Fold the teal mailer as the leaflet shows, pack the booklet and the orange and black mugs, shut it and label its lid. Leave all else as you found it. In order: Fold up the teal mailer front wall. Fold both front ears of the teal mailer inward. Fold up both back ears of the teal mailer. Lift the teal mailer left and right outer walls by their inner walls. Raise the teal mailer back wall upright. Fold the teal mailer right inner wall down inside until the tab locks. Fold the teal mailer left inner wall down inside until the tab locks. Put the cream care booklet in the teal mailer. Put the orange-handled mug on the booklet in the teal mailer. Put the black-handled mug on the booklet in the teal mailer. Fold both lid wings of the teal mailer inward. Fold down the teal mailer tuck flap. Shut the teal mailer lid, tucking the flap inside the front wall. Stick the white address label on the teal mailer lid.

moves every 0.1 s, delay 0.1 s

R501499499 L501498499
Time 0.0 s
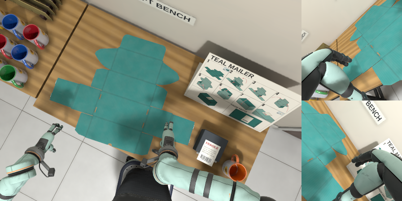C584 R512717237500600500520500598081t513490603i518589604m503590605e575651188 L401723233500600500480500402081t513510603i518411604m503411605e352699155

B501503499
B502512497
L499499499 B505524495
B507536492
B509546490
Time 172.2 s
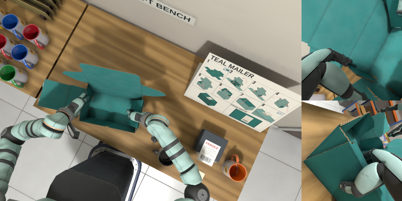C584 R481757260503596527402497520031t514522604i518566605m503565604e539705184 L422734267489599504453498412081t513511603i518414605m503411605e354728235

L501498499496483498500e498480518
L501498500495482498500e494471523
L501497500495482497500e493465524
L501497499495482497500e493461523
L501498499495483497500e495461520
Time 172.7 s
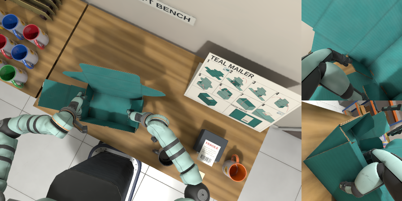C584 R481757260503596527402497520031t514522604i518566605m503565604e539705185 L423733267495600492488491401081t513511603i518414605m503411605e354717244

L501498499496485497500e497467515
L500498499497488498500e499475511
L500498500498494499500
hold
hold
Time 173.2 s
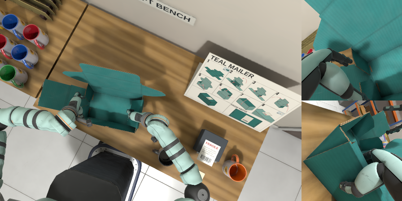C584 R481757260503596527402497520031t514522604i518565605m503565604e539705184 L423733266501599485511485402081t513511603i518414605m503411605e352701251

hold
hold
hold
hold
L501499500
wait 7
Lt500502500i500494498m500499500
Lt500508496i500487494m500494497
Lt500514492i500479488m500486492
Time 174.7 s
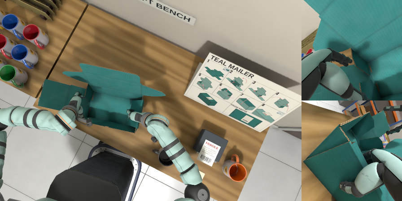C584 R481757260503596527402497520031t514522604i518565605m503565604e539705184 L423733267502599485511485402081t513512603i518412605m503410605e352702251

Lt499516489i500482488m500485490
Lt498513489i500485489m500485489
Li500490492m500490492
Li500492492
Lt502502498i501494494
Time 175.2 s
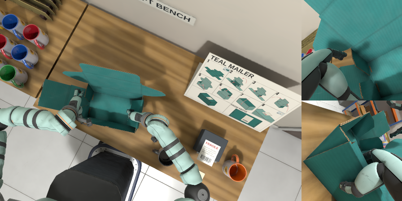C584 R481757260503596527402497520031t514522604i518565605m503565604e539705184 L423733267502599485511485402081t511530590i517393594m503391592e352702251

Li501496495
Li501497496
Li500498496
hold
hold
Li500501500
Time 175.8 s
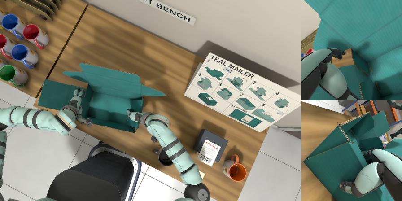C584 R481757260503596527402497520031t514522604i518565605m503565604e539705184 L423733267502599485511485402081t513531589i518389590m503390591e352702251

L500500500i500501501
L498504503501504500500
L496509506502508500500
L495515506502509500500
L496519504502507501500
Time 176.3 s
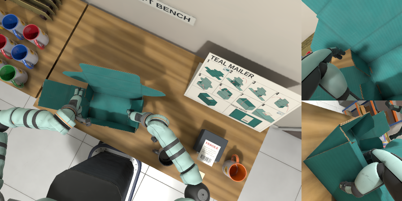C584 R481757260503596527402497520031t514522604i518565605m503565604e539705185 L422735268501599486505486401081t513531589i518390590m503390591e350706249

L498517502501504500500
L500512500
L501507500
L501503500
L500501499
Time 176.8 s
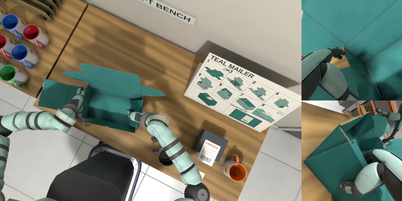C584 R481757260503596527402497520031t514522604i518565605m503565604e539705184 L421743270500599487499487401081t513531589i518390590m503390591e348714244

L500500499
hold
Li500501500
R500499500500500500500
hold
Li500501500
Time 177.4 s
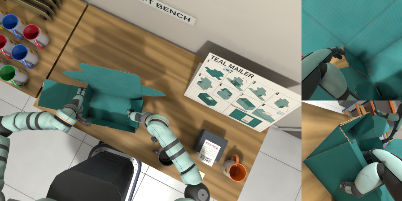C584 R481757260502596527402497520031t514522604i518565605m503565604e540706184 L421744269500599488499488401081t513531589i518389589m503390591e348714244

hold
hold
R499498499500500500500 Li500501501
hold
Rt502533484i499477494
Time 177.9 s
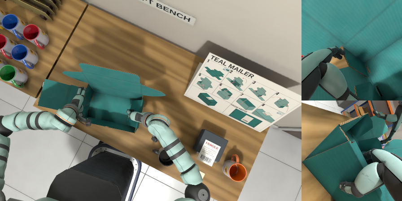C584 R481756260500596527402495519031t514521604i518565605m503564605e540706184 L421744270500599487499487401081t513531589i518390589m503390591e348714244

hold
Rt501525491i499484497m501491498
Rt500508498i500495499m500497499 L499500499
R500500499t500499500i501501500m500501500 L499501499
R500502499500501501500t500499500i501501500m500502500 L499502499i501501501
R501503499501501505500t500499500i501501500m500502500
R500502498501500510500t501499499i500501500m500502500 L500501499
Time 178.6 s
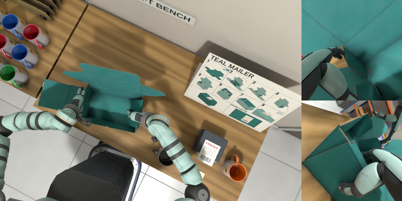C584 R481756260500596527402494520036t514518604i518567605m503566605e540706184 L421744270500599488499488401081t513531589i518389589m503390591e348714244

R498499498502500513500t500493499i500505500m500506500 L501502499i500502502
R497497499503501513500t500490499i500507500m500507500
R498496499503501512500t499491500i500507500 L500502498i500503503
R499497499502501508500t499496500m501502500 L498502496i500505504
Rt499500501 L498502494
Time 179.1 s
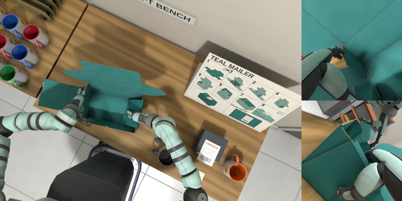C584 R480756260479593531406472520052t514509603i518575605m503573605e539713178 L421745270500599489499489401081t513531589i518387587m503390591e348715244

R499499500500500500500t500502501i500499501 L498501492i500507505
Rt500502501i500498501m500498501 L498502491
Ri500497500 L498502490i499508506
Rm500500501 L498503490
Ri500496500m500501500 L498505492501500501500i499509506
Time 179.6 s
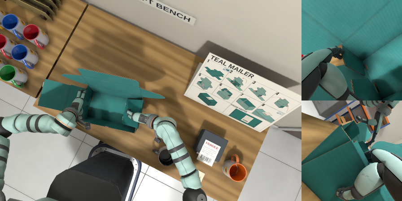C584 R479756260477592532407470520052t513509605i518575606m504573606e539714177 L420745266500599489499489401081t513531589i518387588m503390591e347715243

Rt500504500m500498499 L498507493505500501500
Rt501518498i499488500m500493499 L498508494507500500500i499510507
R499498499t502530493i499480498m500488498 L499507496507500500500i499510507
Rt502531491i499480497 Li499510507
Rt501523494i500484497m500490499 Li500510506
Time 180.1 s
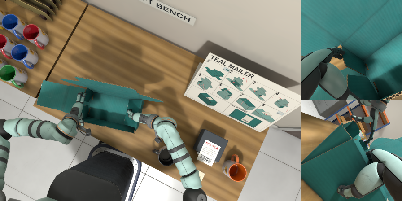C584 R480756260477592532407470520037t513517604i517566605m504567605e539714177 L420748264500600501498501400081t513531589i517389589m503390591e346718241

Rt501514497i500489498m500493499 Li501509505
Rt500509499i500492499m500495500
Rt500505499i500496500m500498500
Rt500504499i500497500 Li502507504
R498498500t500502500i500499500m500499500
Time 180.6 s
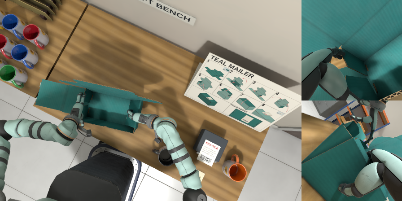C584 R479756260477592532407470520034t513518605i518565605m503564605e539714178 L420748264500600503499503400081t513531589i517391590m503390591e346719240

R496498500500500501500t500501500i500501500m500501500
R495498499500500502500t500501500m500502500 Li502506504
R496498499501500502500t500501500i500502500m500503500 L500503498498499500500
R495498500i500503500m500503500 L501503499499497500500
R495498500500500501500t500496500i500507500m500506500 L503503499500495500500i502506504
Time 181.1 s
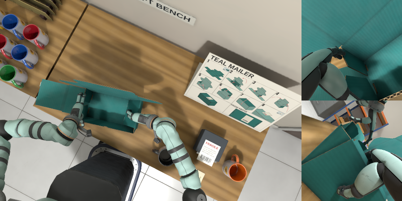C584 R478756260475591532407468520042t513513605i518567606m503566605e538715177 L420748264500600503499503400081t513531589i518391590m503390591e346719240

Rt500495499i500508500m500506500 L504504499500493500500
R498499499500500501500t500496499i500508499m500504500 L505504500500491500500i501505504
Ri500504499 L505505500501490500500
Ri500499500 L506505500502490501500t504500500
Rt500504500m500499500 L506506500502491501500i499504503
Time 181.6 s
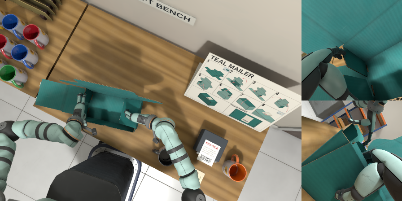C584 R477755260474591532408467520057t512505604i518576605m503573605e538715177 L422748264499600506513506401081t509531589i519391591m503390591e353722240

Rt501509500i500495501m500498500 L505507501503492501500t507501500
Rt501513499i500493500m500496499 L503507500503494501500t509501500
Rt501513499 Li499500500
Rt500509500i500494500m500496500 L501501500502499500500t503500500i499496497
Rt500505500m500496500 Lt500500501
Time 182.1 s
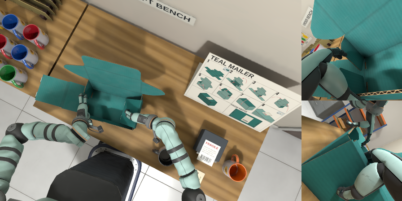C584 R477756260474591532408467520048t513511604i518572606m503571605e538715177 L424750265498600507523507403081t514531589i519395593m503390591e358727237

Rt500503500i500497500m500497500 Lt498500500
Rt500502500i500498500m500498500 Lt498500500
Rt499501500i500499500m500499500 L499498499i500499499
L499498499t499500500
R499498499t499501500i501500500
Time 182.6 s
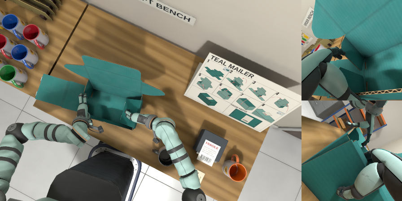C584 R477755260474591532408467520047t513511604i517571606m503569605e538715177 L424750265498600508524509403081t514532589i518390590m503390591e358727237

L499498498
Rt499501500
Rt500501500m501500500 L499498499
Ri499500500 L499498499
L499494499499503500500
Rt500501500 L499487498496507500500
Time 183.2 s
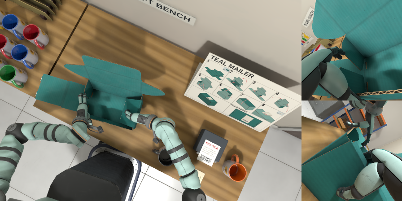C584 R477755260474591532408467520048t513510605i518572606m504570605e538715177 L424750265498600508523508403081t513532589i518390590m503390591e358727237

Rm499499500 L497482502493510499500
L495480509491514499500
L492481518490516499500
L489483527491516499500
L490490525493513499500
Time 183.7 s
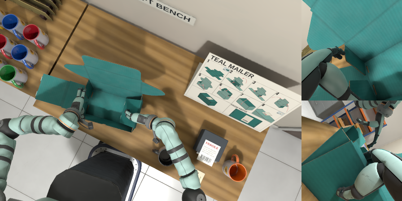C584 R477755260474591532408467520048t513510605i517572606m503570605e538715177 L422741270499600493500493400081t513532589i518390590m503390591e352719242

L494500515496508499500
Rt500501500 L497504506499504500500
L499502501500501500500
hold
hold
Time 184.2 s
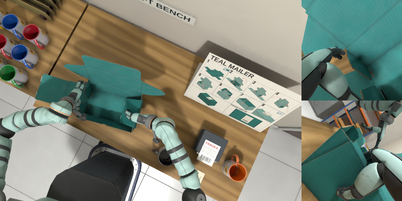C584 R477755260474591532408467520048t512510605i517572606m503570605e538715177 L419741276499599488489488401081t513532589i518390590m503390591e348718242

hold
L499500499
L499501499
L499502499
L500503499
L500504499499500500500
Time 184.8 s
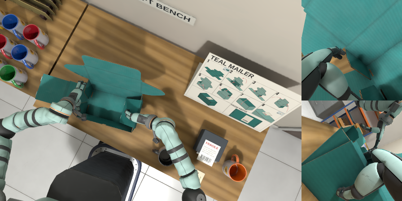C584 R477755260474591532408467520048t512510605i517572606m503570605e538715177 L419743276499599488489488401081t513532589i518390590m503390591e347718241

L499504499
L499502499
L499502499
hold
Li500502502
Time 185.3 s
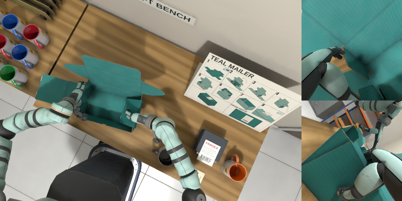C584 R477755260474591532408467520048t512510605i517572606m503570605e538715177 L419744276499599488489488401081t513532589i518388588m503390591e347719240

L500500499
Li500503503
hold
R499498500t500501500m500499500 L499502499i501504503
R498498500t500499500i500501500m500501500 L498504499
R497498500t500498500i500502500m500502500 L498504499
R496498500t500498500i500503500m500503500 L499504498i501505504
